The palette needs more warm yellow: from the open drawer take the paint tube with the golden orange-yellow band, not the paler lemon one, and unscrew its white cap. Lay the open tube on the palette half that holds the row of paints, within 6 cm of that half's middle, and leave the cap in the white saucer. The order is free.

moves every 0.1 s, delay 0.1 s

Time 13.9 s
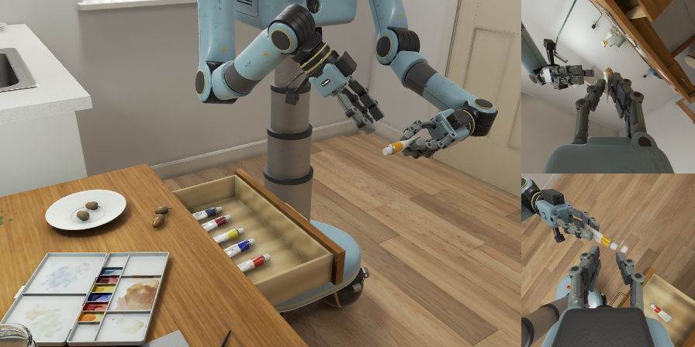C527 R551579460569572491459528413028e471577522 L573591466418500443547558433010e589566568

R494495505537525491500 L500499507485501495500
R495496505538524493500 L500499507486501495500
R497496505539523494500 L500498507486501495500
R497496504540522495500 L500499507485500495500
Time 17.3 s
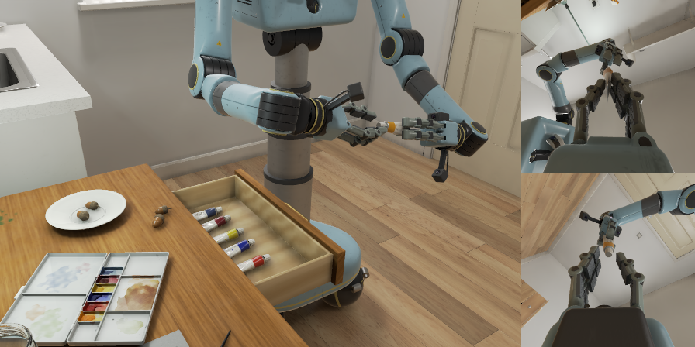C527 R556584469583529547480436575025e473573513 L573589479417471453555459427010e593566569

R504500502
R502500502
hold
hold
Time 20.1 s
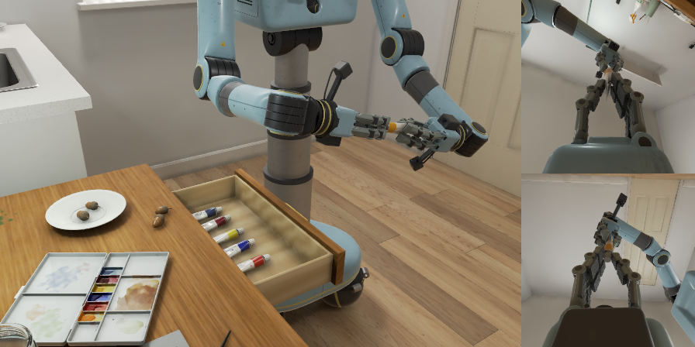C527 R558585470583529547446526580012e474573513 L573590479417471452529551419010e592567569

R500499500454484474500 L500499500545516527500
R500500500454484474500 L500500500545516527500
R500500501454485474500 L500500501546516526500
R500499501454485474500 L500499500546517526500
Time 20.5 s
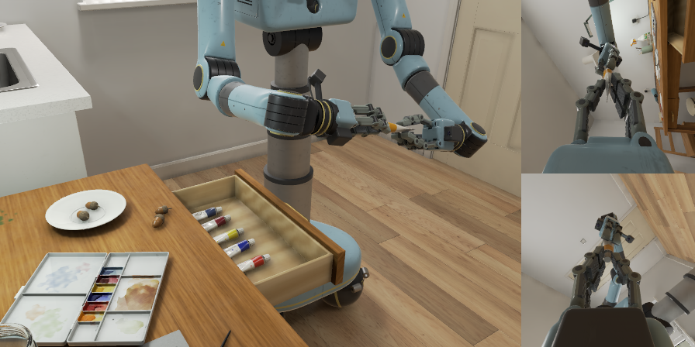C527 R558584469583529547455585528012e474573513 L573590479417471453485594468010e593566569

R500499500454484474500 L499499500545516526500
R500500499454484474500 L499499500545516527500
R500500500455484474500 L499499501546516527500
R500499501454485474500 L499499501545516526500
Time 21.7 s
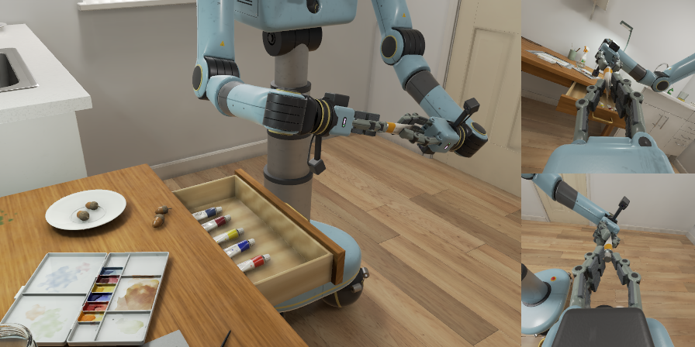C527 R557584469583529548555467424012e474573513 L573590479417470453476443578010e593566568

R499499500456485474500 L499499501544516525500
R498499500461487477500 L499500501539514523500
R498499499468490481500 L500500501532511519500
R499499499477493487500 L500500501523508513500
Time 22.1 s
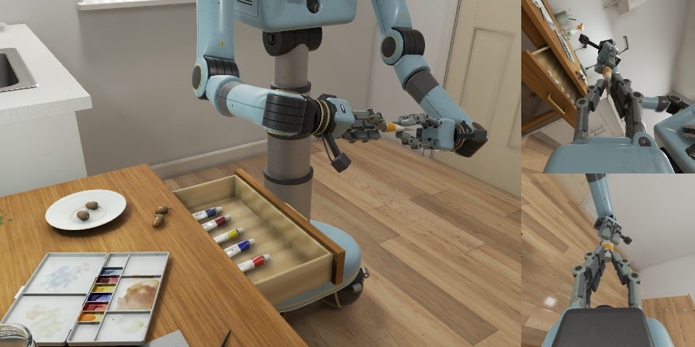C527 R557584469583529547547418468012e473573513 L573589479417470453513407534010e593566569

R499499500485495492500 L500499501514505508500
R500499500493497496500 L500499500507502504500
L500500500
hold
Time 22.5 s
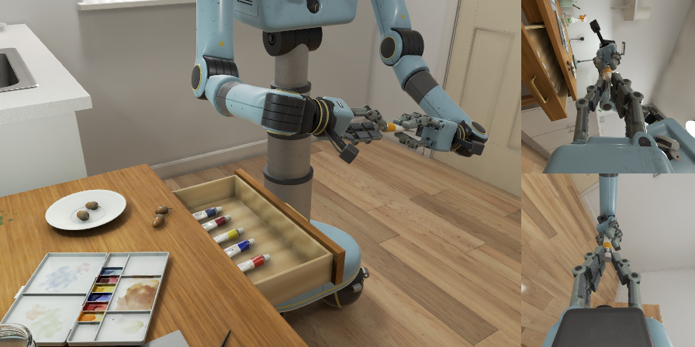C527 R557584469583529547542411482012e473573513 L573590479417471452522405521010e592567569

hold
R492497496
R482496491501501501500
R468499486507506508500
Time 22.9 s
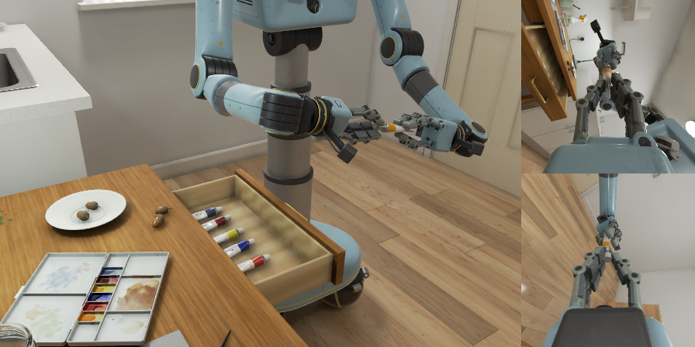C527 R553583467583530547542411481012e470572511 L573590479417471452522405521010e592567569

R457503483515510515500
R450506483520514520500
R449507485522516522500
R449508487522517523500 L499500498500500498500
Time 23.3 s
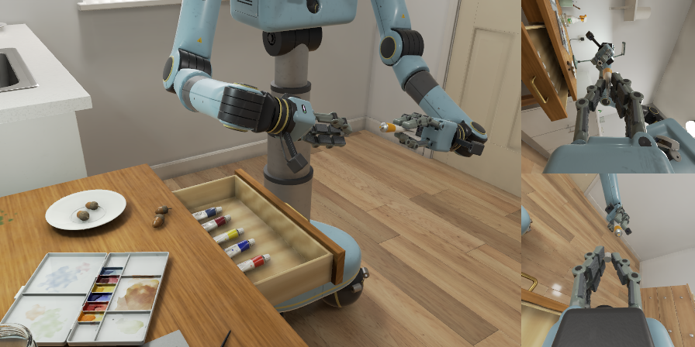C527 R533585460582540540556434451012e453568509 L573590479417471452522405521010e592567569

R449509487522517522500 L498500496500500496500
R448509488521518521500 L498500494499499494500
R448509489520519521500 L497500492499498493500
R448509490519519520500 L497500491499498492500
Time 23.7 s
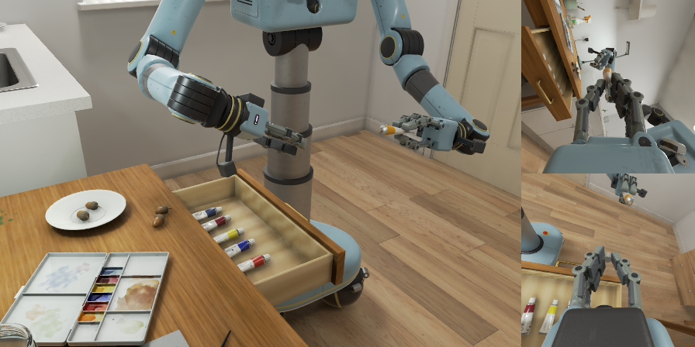C527 R511589455577554533553472420012e435560509 L572590476416477452514403522010e592566569

R448509491519520520500 L497501491499498492500
R447509491518520519500 L498501491499498492500
R447509492517520519500 L499501491499498491500
R447509492516521519500 L499501491499498491500
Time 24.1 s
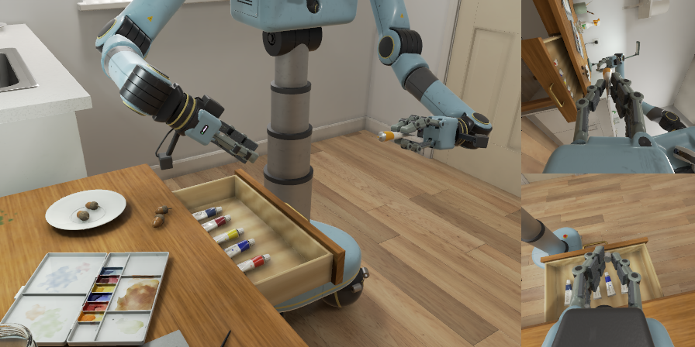C527 R488593451570567527530508405012e421549510 L571590472415487450501403524010e591566568

R447509492515522519500 L500501490499497491500
R447509492515523518500 L500501491499497492500
R447508492514523518500 L501501491498497492500
R447508492513523518500 L502501491498498492500
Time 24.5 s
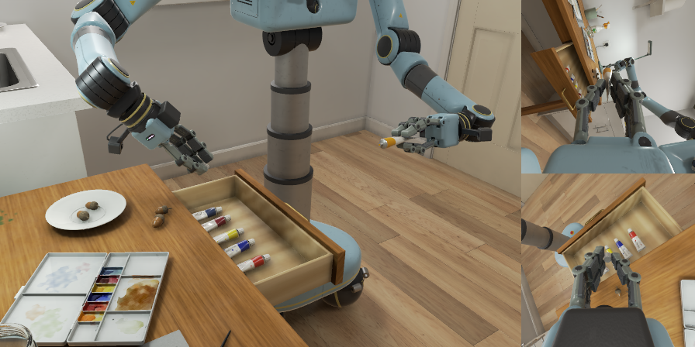C527 R466597448559578522491532406012e411538511 L571591468415497447488404525010e590566567

R447509492512524519500 L502500490499497491500
R447511491511526519500 L502501490499497491500
R447512492510526518500 L502501491498497492500
R448516494509525517500 L503501491498497492500
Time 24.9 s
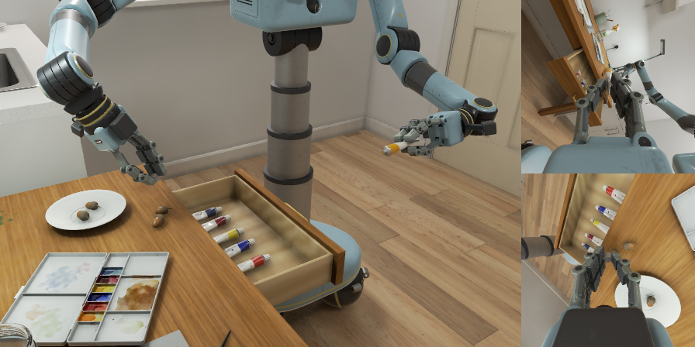C527 R443601444544588517449539423012e407530511 L572592464418506444475407527010e589565566

R452520498507524516500 L504501491498497492500
R463521502505518512500 L504501492498497493500
R475519506503510507500 L503500494498498495500
R487515507501504503500 L502500497499499497500
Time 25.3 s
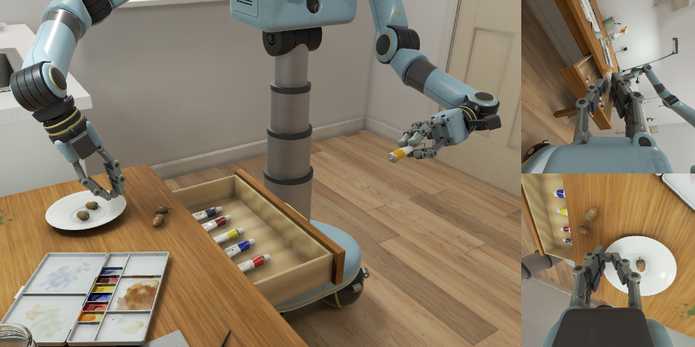C527 R426609445532594514425535444012e406530512 L573592461421512440465411528010e588565566

R494510506500501502500 L501499498500499498500
R498505503
R499502501500500500500 L500500500
hold
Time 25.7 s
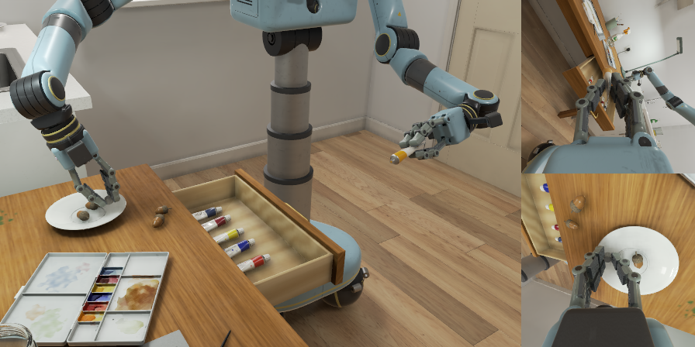C527 R425612446531594514424533445012e406531513 L573592460422514440463411528010e588565565

hold
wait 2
R499503503
R498507504
R499508503
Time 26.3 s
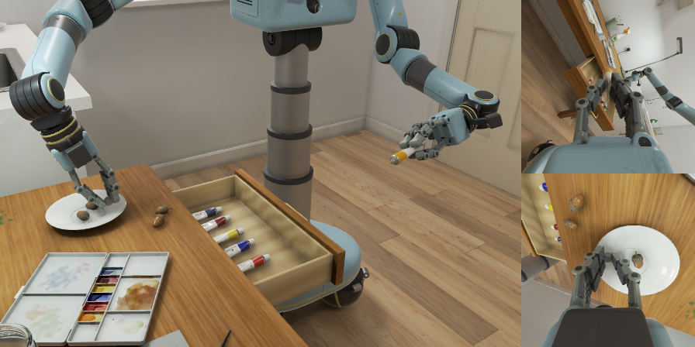C527 R424614447531594514424534445012e406531513 L573592460421514440463411528010e588565565

R500506501
R500503500
R500502501500500500514
hold
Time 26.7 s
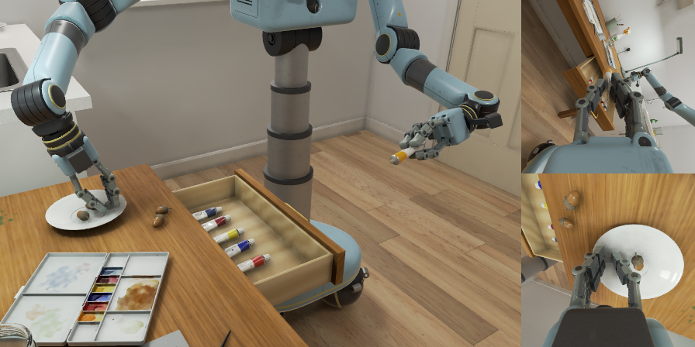C527 R424616447531594514424534445012e407533514 L573592460421514440463411528010e588565565

hold
hold
hold
hold
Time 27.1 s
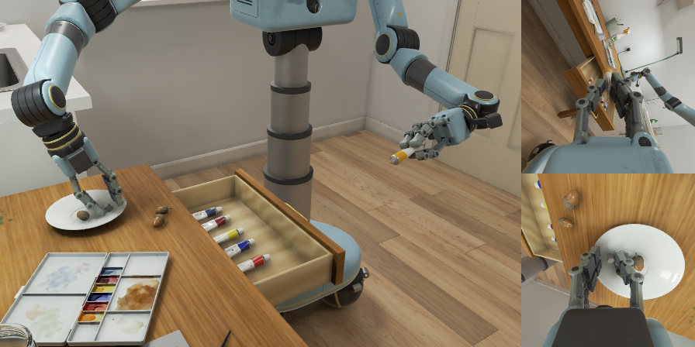C527 R424616447531594514424534445026e407533514 L573592460421514440463411528010e588565565

R498493499
R497487497
R503481494
R515478491500499500512
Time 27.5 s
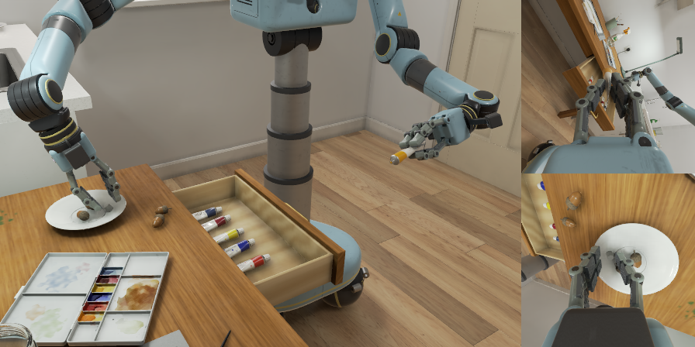C527 R424611446531594514424534445026e406530513 L573592460421514440463411528010e588565565

R531478491499496499500
R544480494498492499500
R551484500497486498500
R553487507496481497500
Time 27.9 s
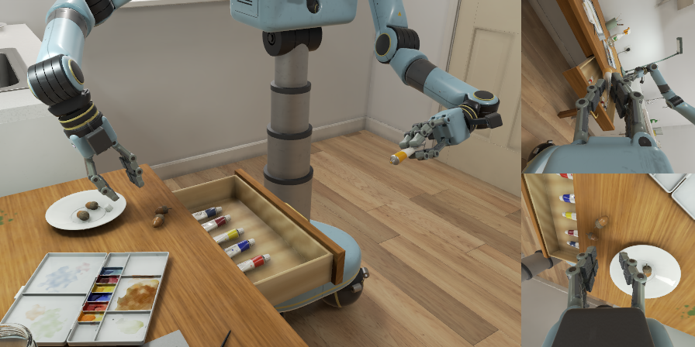C527 R441603443531594515431533435038e408531511 L573592460421514440463411528010e588565565

R553489513495477496500
R552489515493476495500
R552490513492476495500
R553491511492477496500
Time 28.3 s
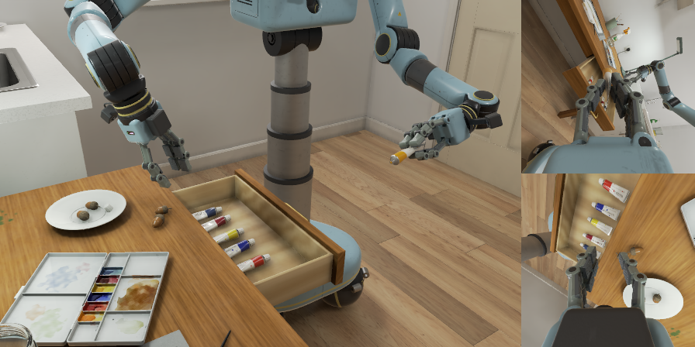C527 R463599448530594517459528413038e412538511 L573592460421514440463411528010e588565565

R555492508491478496500
R555493507491479496500
R555493506491480496500
R555492505490481496500
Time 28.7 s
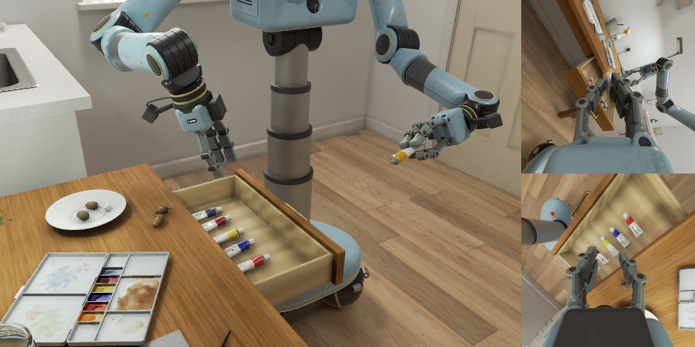C527 R486596451530595513490517402038e426554510 L573592460422514440463411528010e588565565

R555492504489482496500
R555493503488483496500
R555493503488483496500
R555492503488483496500
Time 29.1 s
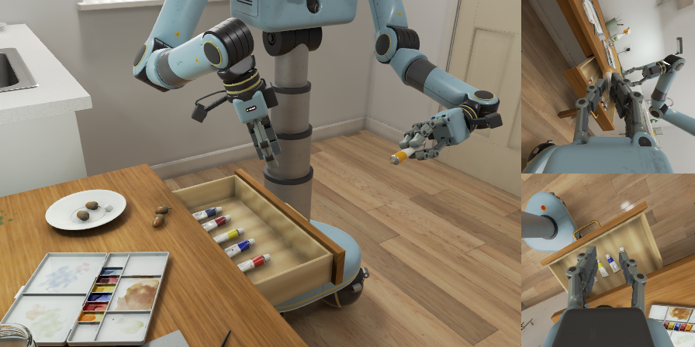C527 R510593452532595506517500401038e448567510 L573592460422514440463411528010e588565565

R555492502487484497500
R555492502486485497500
R555492503485486497500
R554491504485486497500
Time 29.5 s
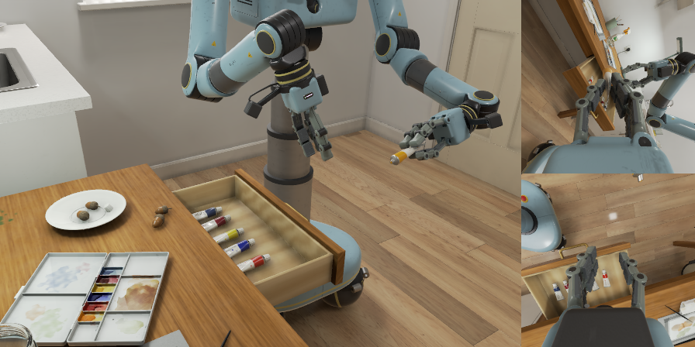C527 R533590453536593495538480410038e474574514 L573592460421514440463411528010e588565565

R554491505484486497500
R553490505483487497500
R544491505485489497500
R533493505488492498500
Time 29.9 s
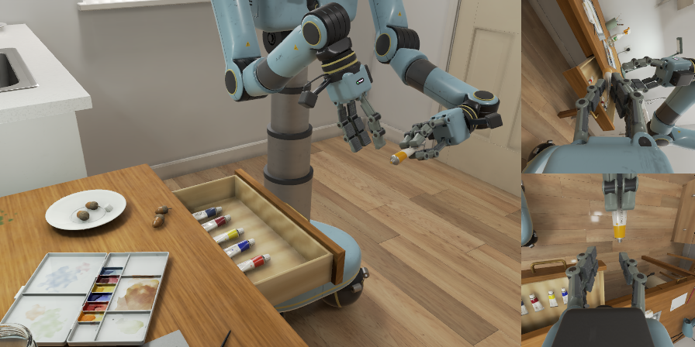C527 R555586455541589482554460426038e496575524 L574592460421514440463411528010e588565565

R521496504492495499500
R512497503495497499500
R506499502
R502500501
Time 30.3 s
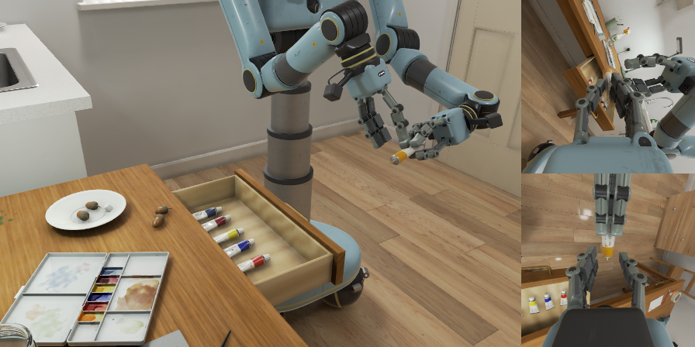C527 R561585456543587476557453432038e502575529 L573592460421514440463411528010e588565565

hold
R500499500
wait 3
R501503499500500499500
R503508498501500498500
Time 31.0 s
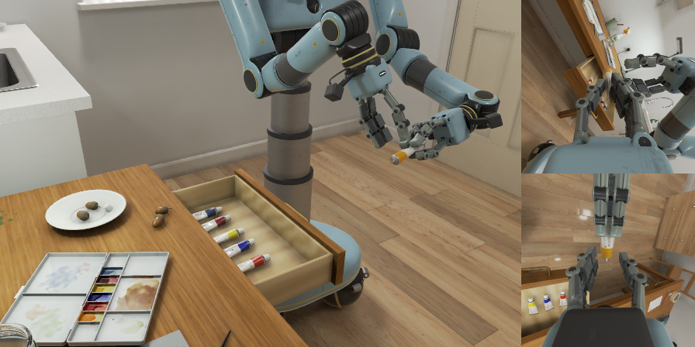C527 R562585456544587476557453432038e502575529 L573592460421514440463411528010e588565565

R506515496502500498500
R509519494502499497500
R508516495
R505510498
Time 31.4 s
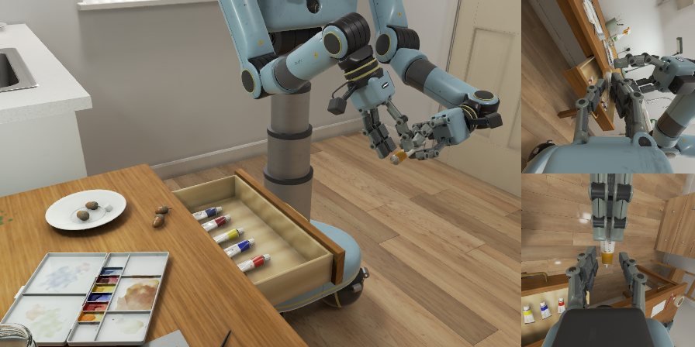C527 R565592453547586479556453432038e500575528 L574592460422514440463411528010e588565565

R503505500
R502503500
R501502499
hold
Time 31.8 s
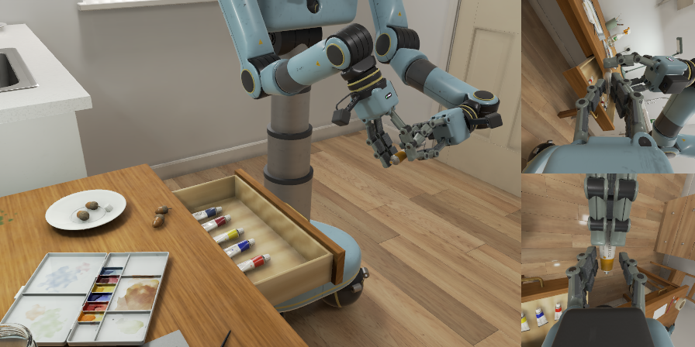C527 R566594453547586479556453432038e501575528 L573592460421514440463411528010e588565565

hold
R500499501500500500482
hold
hold
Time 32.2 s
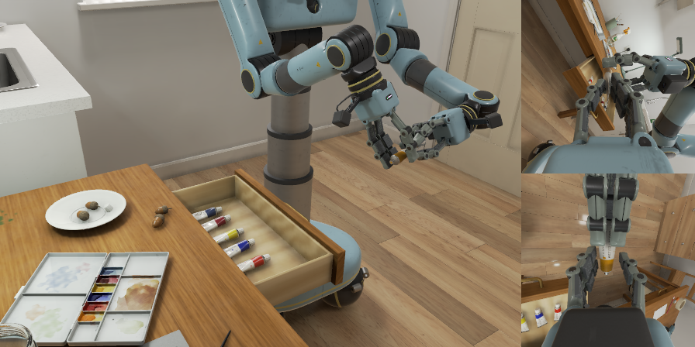C527 R566594453547586479556453432032e501575528 L573592460421514440463411528010e588565565

hold
hold
hold
L500500501500500499520
hold
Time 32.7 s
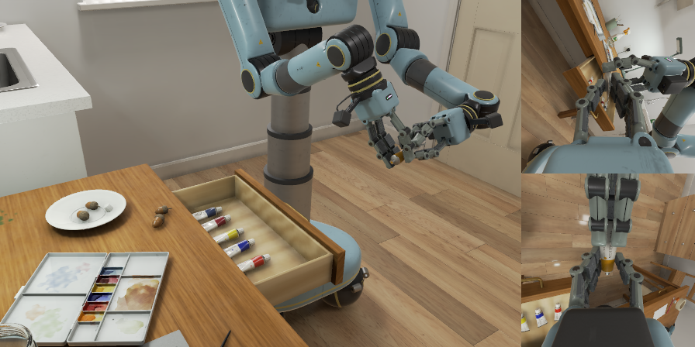C527 R566594453547586479556453432022e501575528 L574592460422514439463412528010e588565566

hold
hold
hold
hold
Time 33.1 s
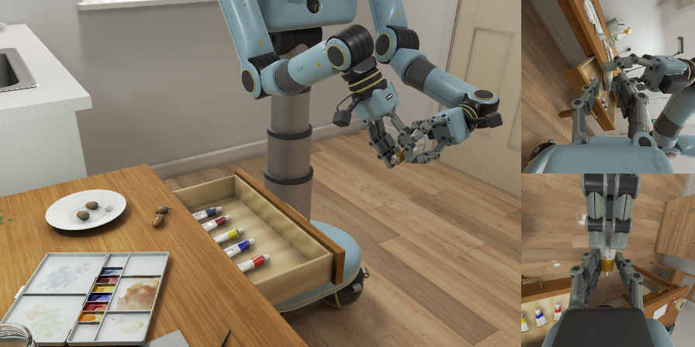C527 R566594453547586479556453432022e501575528 L574592460422514440462412528030e588565566

R496499497500501500500 L503498503
R489497492501501500500 L508498507
R478497482503507501500 L515497512
R466501470508516502500 L522496517
R459503463511523503500 L526494520
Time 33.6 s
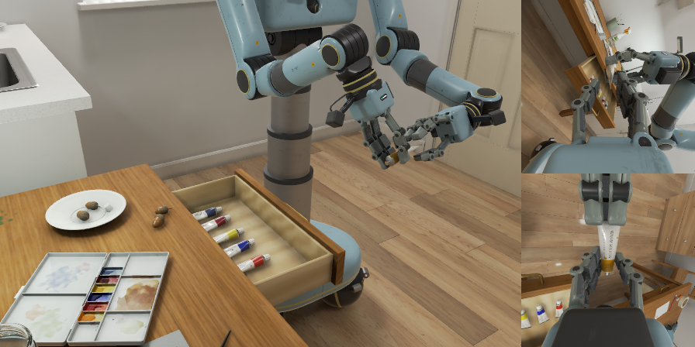C527 R559594447544587478551456426022e494574521 L578591463422515439462412528030e590567570

R456503462511527503500 L527495522
R455502463510529503500 L527494522499501501540
R453503465510529502500 L527495522499501501540
R452504466509529502500 L524495519500500500540
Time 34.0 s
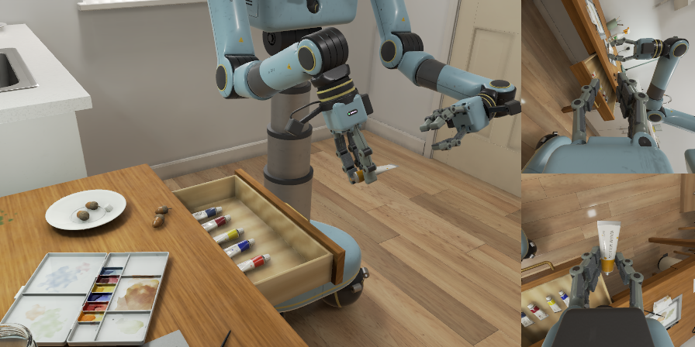C527 R541595432533592478518471406022e483569508 L590589473421514440463412528036e597570576

R451505468508529501500 L519496516500500500539
R451504470506529501500 L515497512
R450503472506528501500 L510498509
R449503473505528501500 L505499505
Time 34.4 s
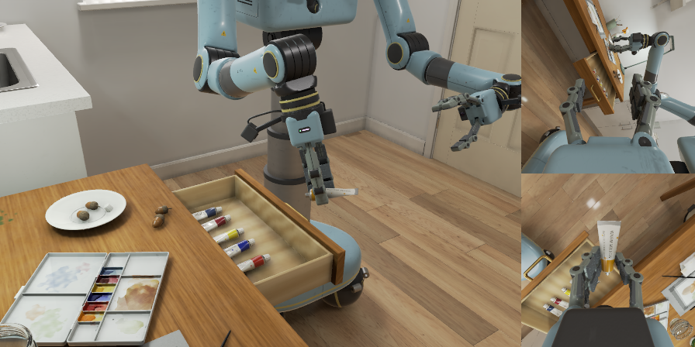C527 R520597418522595477477482404022e472563499 L598588479422514440462412528080e601571581

R448503474505528500500 L502499502
R447504476504529500500
R446503478503529500500
R446503480502528500500
